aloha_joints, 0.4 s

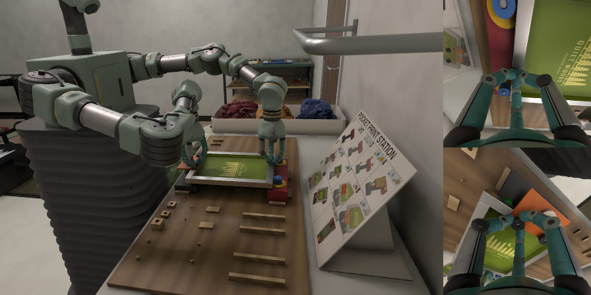R joints 74 15 -82 119 -146 126 141, 365 -7 104, 0 0 -100, -11 99 0, 17, tips 0 -15 146, 17 3 146, -11 13 146. L joints 98 2 -126 52 -83 81 -126, 625 48 97, 0 0 -100, -81 -59 0, 0, tips 0 4 146, 5 -5 146, -5 -5 146. Torso joints 326. Base. Camera 661 -829 521, -21 90 -39, 98 21 -6
[1.712, 0.032, -2.199, 0.903, -1.447, 1.409, -2.195, 0.00, 0.000, 0.004, 0.146, 0.005, -0.005, 0.146, -0.005, -0.005, 0.146, 1.291, 0.260, -1.426, 2.079, -2.556, 2.195, 2.464, 0.12, 0.000, -0.015, 0.146, 0.017, 0.003, 0.146, -0.011, 0.013, 0.146, 0.326, 0.000, 0.000, 0.000]

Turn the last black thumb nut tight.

[1.705, 0.031, -2.200, 0.900, -1.448, 1.406, -2.195, 0.16, 0.000, -0.016, 0.134, -0.019, 0.010, 0.127, 0.019, 0.010, 0.127, 1.261, 0.255, -1.389, 2.079, -2.609, 2.259, 2.664, 0.02, 0.000, 0.004, 0.135, -0.014, 0.001, 0.129, 0.006, -0.013, 0.129, 0.326, 0.000, 0.000, 0.000]
